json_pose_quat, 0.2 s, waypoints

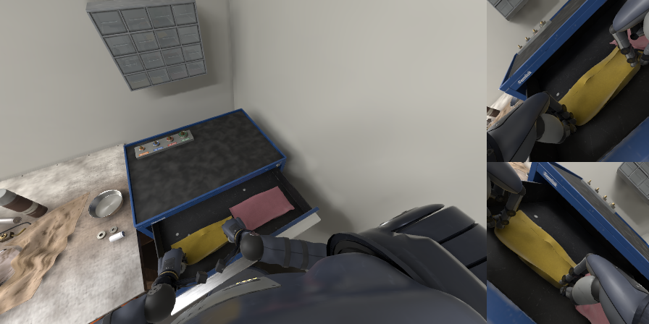R 303 -40 859, 0 0 -100, 96 29 0, 0, tips 15 40 125, 25 50 126, 5 50 125, -10 43 56, -22 42 51. L 275 155 860, 0 0 -100, -100 1 0, 0, tips 15 -39 125, 24 -51 126, 7 -52 126, -10 -43 56, -22 -42 51. Base. Head -20 52. Camera 120 -26 1577, 58 -21 -79, -34 -94 0
{"right": {"position": [0.303, -0.040, 0.859], "rotation": [0.000, 0.594, 0.805, 0.002], "gripper": 0.000, "thumb": [0.015, 0.040, 0.125], "index": [0.025, 0.050, 0.126], "middle": [0.005, 0.050, 0.125], "ring": [-0.010, 0.043, 0.056], "little": [-0.022, 0.042, 0.051]}, "left": {"position": [0.275, 0.155, 0.860], "rotation": [0.001, -0.702, 0.712, 0.001], "gripper": 0.000, "thumb": [0.015, -0.039, 0.125], "index": [0.024, -0.051, 0.126], "middle": [0.007, -0.052, 0.126], "ring": [-0.010, -0.043, 0.056], "little": [-0.022, -0.042, 0.051]}, "base": [0.000, 0.000, 0.000], "head": [-0.349, 0.906]}

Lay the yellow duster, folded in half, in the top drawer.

{"right": {"position": [0.302, -0.041, 0.860], "thumb": [0.016, 0.052, 0.120], "index": [0.023, 0.046, 0.124], "middle": [0.006, 0.048, 0.122], "ring": [-0.010, 0.042, 0.057], "little": [-0.022, 0.041, 0.052]}, "left": {"position": [0.273, 0.154, 0.861], "thumb": [0.016, -0.052, 0.120], "index": [0.023, -0.046, 0.124], "middle": [0.006, -0.048, 0.123], "ring": [-0.010, -0.043, 0.058], "little": [-0.021, -0.042, 0.051]}}
